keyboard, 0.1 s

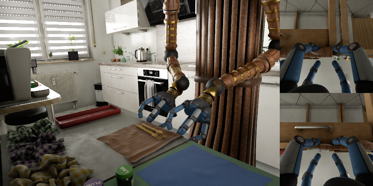R 23 334 867, -68 53 -50, 12 -60 -79, 66, tips 0 -43 179, 42 0 179, 0 43 178, -43 0 179. L 141 333 709, -68 54 -50, 72 60 -34, 68, tips 0 44 179, 44 0 179, 0 -44 179, -44 0 179. Base. Camera 1100, -1 22 98, 100 5 0

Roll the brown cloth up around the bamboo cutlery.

R> d1 r1 w1 x7 thumb 0 1 0 index -1 0 0 middle 0 -1 0 ring 1 0 0 L> d1 r1 w1 x7 thumb 0 -2 0 index -2 0 0 middle 0 2 0 ring 2 0 0
